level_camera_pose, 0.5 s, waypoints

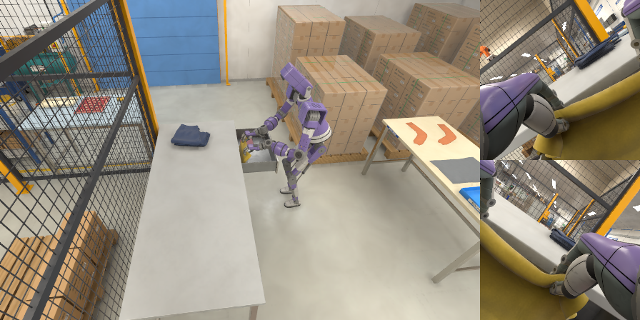R 42 1462 1861, -56 83 -8, -82 -56 -12, 5, tips 15 30 126, 26 48 125, 5 51 126, -12 48 122. L 63 1463 1688, -57 82 -4, 82 57 6, 6, tips 16 -36 124, 22 -57 125, 5 -58 125, -12 -53 122. Base. Camera 2262, 0 68 74, 100 -1 0
R510866715444583492418444488005t500500500i500500500m500500500r500500500 L516866672443582496582557506006t500500500i500500500m500500500r500500500 B500500500

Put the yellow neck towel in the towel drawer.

R530890718468595495406468487000t503530490i494489495m500492496r500499500 L535890674468595497594532507000t502480492i499511496m500506498r500501500
